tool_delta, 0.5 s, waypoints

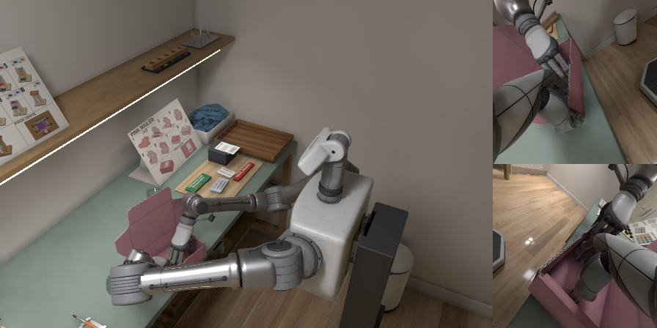R -214 1329 1224, 0 100 -1, -42 -1 -91, 73, tips 11 6 134, 25 96 135, 7 96 135, -11 97 131. L -284 1317 1089, -2 100 -4, -34 -5 -94, 25, tips 15 -29 133, 23 -68 135, 7 -74 134, -11 -78 131. Base. Camera 2171, 1 58 82, 100 -2 0

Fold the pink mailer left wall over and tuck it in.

R499507484500500500502t500500500i500500500m500500500r500500500 L501499501500500501485t501468487i499519493m500506498r500505499 B500500500
